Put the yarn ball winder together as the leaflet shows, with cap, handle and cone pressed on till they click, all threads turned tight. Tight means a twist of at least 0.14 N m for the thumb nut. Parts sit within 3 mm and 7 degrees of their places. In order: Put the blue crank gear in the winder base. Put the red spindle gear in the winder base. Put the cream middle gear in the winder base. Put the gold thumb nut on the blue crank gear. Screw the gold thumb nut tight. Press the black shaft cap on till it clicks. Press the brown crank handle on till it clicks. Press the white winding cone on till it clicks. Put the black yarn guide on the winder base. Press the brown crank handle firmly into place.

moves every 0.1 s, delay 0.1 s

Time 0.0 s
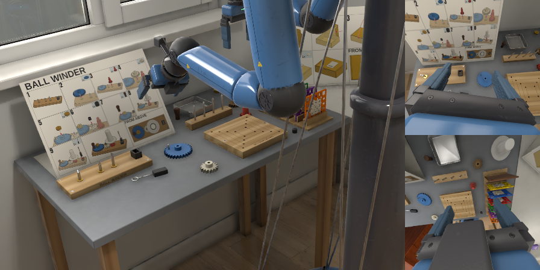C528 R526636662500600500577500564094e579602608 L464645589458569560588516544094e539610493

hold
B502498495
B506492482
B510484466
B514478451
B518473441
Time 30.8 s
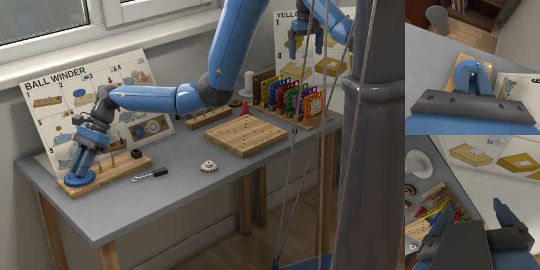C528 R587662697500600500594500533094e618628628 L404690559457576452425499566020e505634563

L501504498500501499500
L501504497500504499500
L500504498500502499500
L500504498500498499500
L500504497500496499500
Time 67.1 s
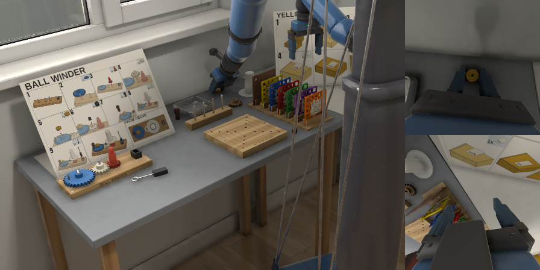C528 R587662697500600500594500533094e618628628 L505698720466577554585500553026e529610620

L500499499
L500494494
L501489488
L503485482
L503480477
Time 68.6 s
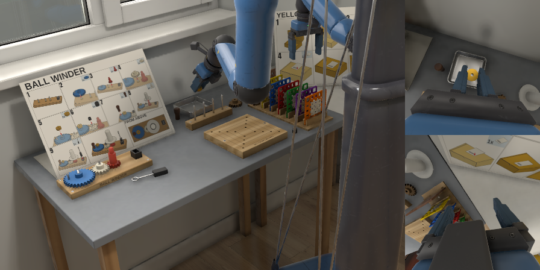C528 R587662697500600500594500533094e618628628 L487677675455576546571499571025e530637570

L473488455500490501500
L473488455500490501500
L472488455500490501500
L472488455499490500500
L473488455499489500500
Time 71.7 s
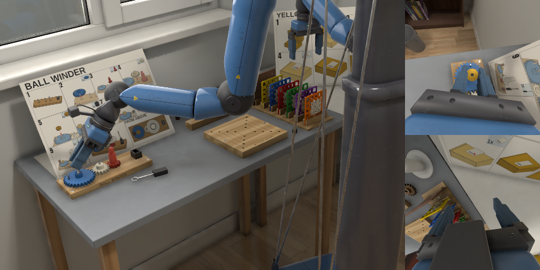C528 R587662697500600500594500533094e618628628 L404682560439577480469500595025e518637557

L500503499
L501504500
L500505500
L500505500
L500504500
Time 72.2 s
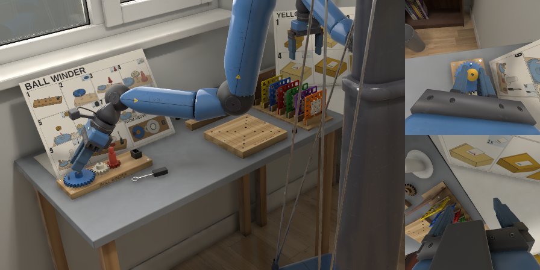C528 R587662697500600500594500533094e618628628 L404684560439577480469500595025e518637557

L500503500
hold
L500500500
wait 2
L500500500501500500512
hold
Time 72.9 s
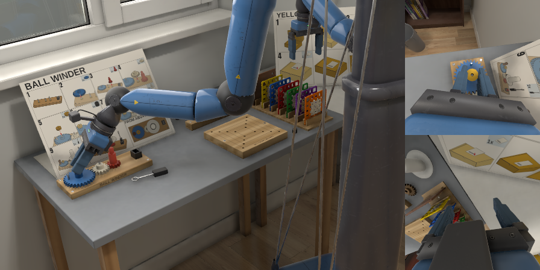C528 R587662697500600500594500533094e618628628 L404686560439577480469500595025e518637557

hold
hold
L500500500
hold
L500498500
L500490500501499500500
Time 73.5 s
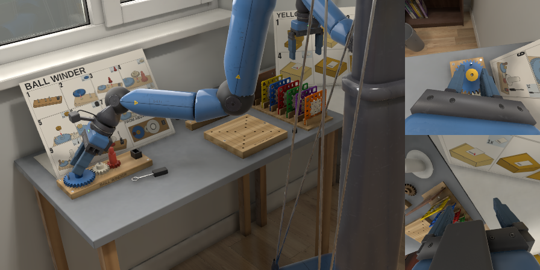C528 R587662697500600500594500533094e618628628 L404686560439577480469499595037e518637557

L501485500503495501500
L501489500511485502500
L501495500520475503500
L500497500523469503500
L500497500524467503500
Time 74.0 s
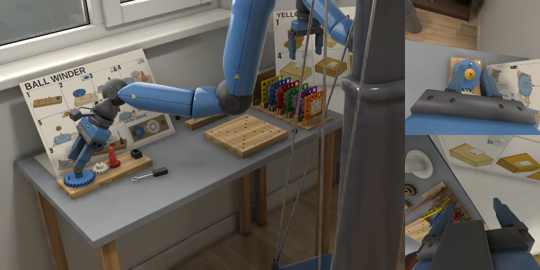C528 R587662697500600500594500533094e618628628 L404681560442579481444479580037e517637557

L501498500524466503500
L502498500524464503500
L501497500523463503500
L501497500522464503500
L502498500521464503500
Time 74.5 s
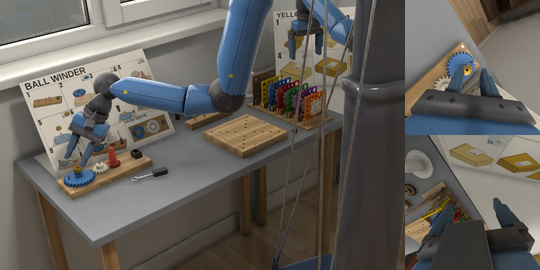C528 R587662697500600500594500533094e618628628 L405680560451585482413453512037e512636558

L501498500521463502500
L501497500520462502500
L502497500519462502500
L501498500518462502500
L501498501518461501500
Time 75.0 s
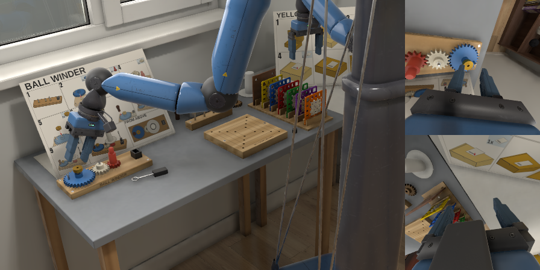C528 R587662697500600500594500533094e618628628 L405679560460590484434460436037e508635558

L501498501517461501500
L501498500516461501500
L501498500515460500500
L501498500515460500500
L501498500514460500500
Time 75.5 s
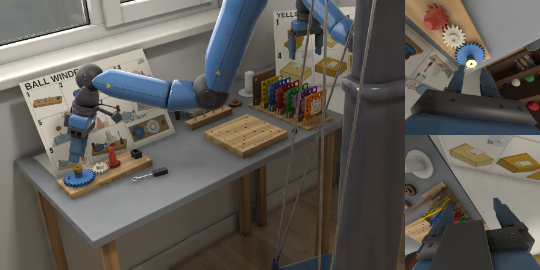C528 R587662697500600500594500533094e618628628 L406677561471595487500487401037e502633558

L501499500513459500500
L500499500512459500500
L501500500511459499500
L500500500510459499500
L500500500510458499500
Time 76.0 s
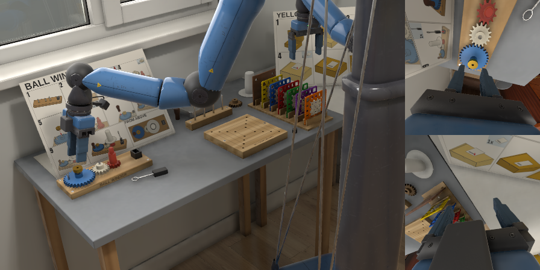C528 R587662697500600500594500533094e618628628 L406677561481598491571507430037e497631558

L501501500509458498500
L500500500508459498500
L500501500508459498500
L499502500507458497500
L499503500506458497500
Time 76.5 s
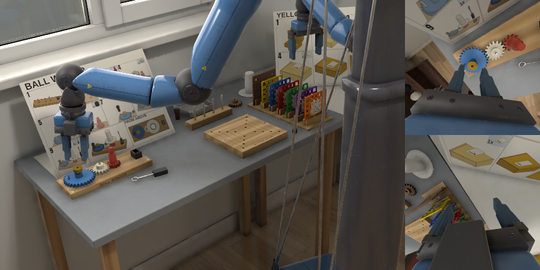C528 R587662697500600500594500533094e618628628 L406678561491599495599509504037e491628557

L499503500505459497500
L500503500504462496500
L500503500503467497500
L499504500502475498500
L500505500501485498500
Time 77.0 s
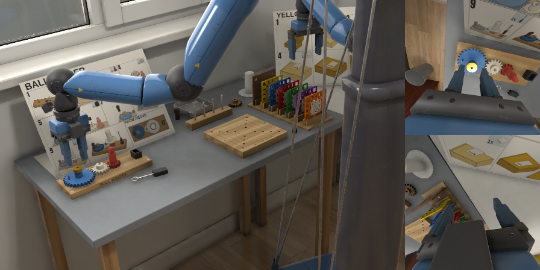C528 R587662697500600500594500533094e618628628 L406680561499600500573501568037e486626557

L500503500500493499500
hold
hold
hold
L500502499500496500500
L500505499500491500500
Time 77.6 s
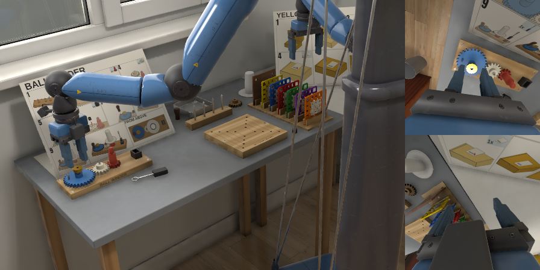C528 R587662697500600500594500533094e618628628 L406681561501600500566500575037e485625557

L500506499500488501500
L500506500500486501500
L500507500500486500500
L500507499500486500500
L500505499500488500500
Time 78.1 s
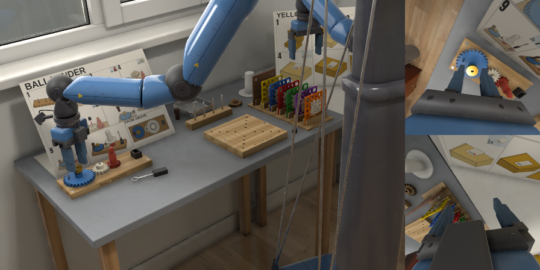C528 R587662697500600500594500533094e618628628 L406685561500600500548500588037e485625557

L500504500500491500500
L500502500
hold
hold
L500500500500500500463
hold
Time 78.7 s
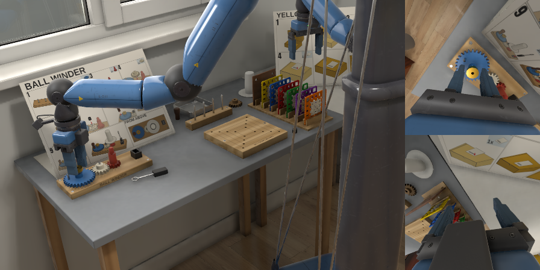C528 R587662697500600500594500533094e618628628 L406687561500600500535500594037e485625556

hold
hold
hold
hold
L500499500500503500500
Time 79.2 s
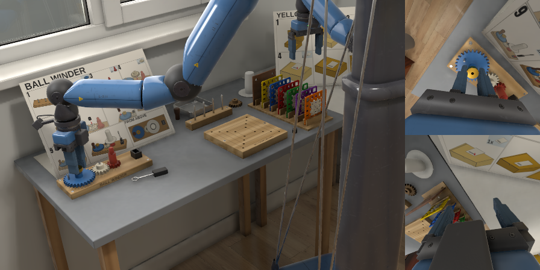C528 R587662697500600500594500533094e618628628 L405687561500600500535500594026e485625556

L500499500500521500500
L500499500500540501500
L500499500500548501500
L501499500500550500500
L501499500500550500500
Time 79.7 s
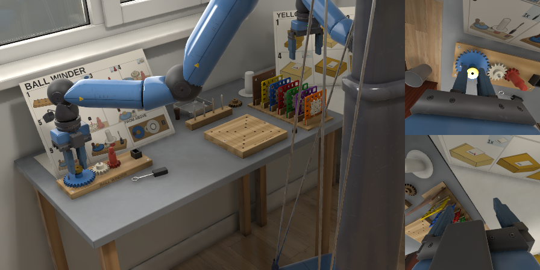C528 R587662697500600500594500533094e618628628 L405687561499600500582500557025e486625556

L501499500500550500500
L501499500500550500500
L501499500500550500500
L501499500500551500500
L501499500500551500500
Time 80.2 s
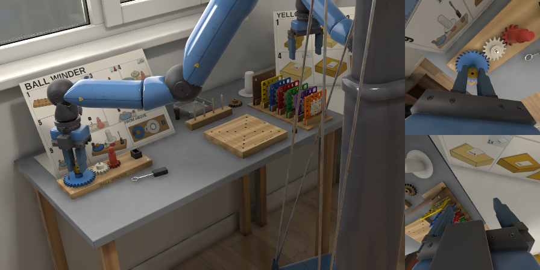C528 R587662697500600500594500533094e618628628 L405687561500600500594500465025e486625556

L501499500500550500500
L501499500500549500500
L501499500500550500500
L501499500500550499500
L501499500500550499500
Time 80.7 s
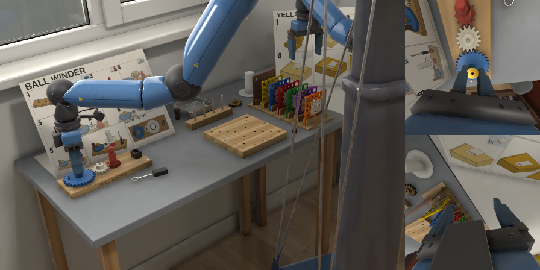C528 R587662697500600500594500533094e618628628 L405687561500600500525500403025e485625556

L501499500500550500500
L501499500500551500500
L501499500500551500500
L501499499500550500500
L501499499500550500500
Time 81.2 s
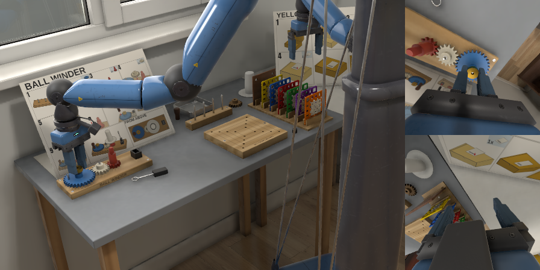C528 R587662697500600500594500533094e618628628 L405687561500600500435500424025e485625556

L501499499500550500500
L501499500500550500500
L501499500500550500500
L501499499500550500500
L501499499500550500500
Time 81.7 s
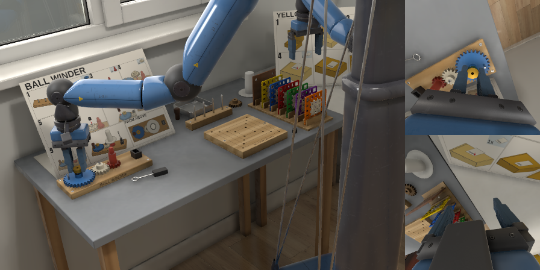C528 R587662697500600500594500533094e618628628 L405687561500600500400500510025e485625557

L501499499500550500500
L501499499500550500500
L501499499500550500500
L501499499500550500500
L501499499500546500500
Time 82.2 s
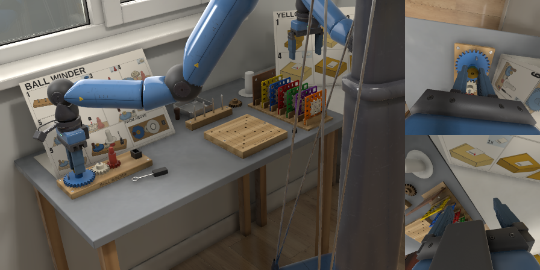C528 R587662697500600500594500533094e618628628 L405687561500600500451500587025e486625557

L501499499500529500500
hold
hold
hold
L501499500500500500510
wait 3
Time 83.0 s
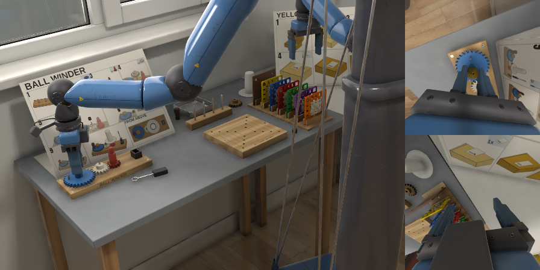C528 R587662697500600500594500533094e618628628 L405687561499600500485500599025e486625556

L500499499
hold
L500500500500488500500
L500500500500467500500
L500500500500453500500
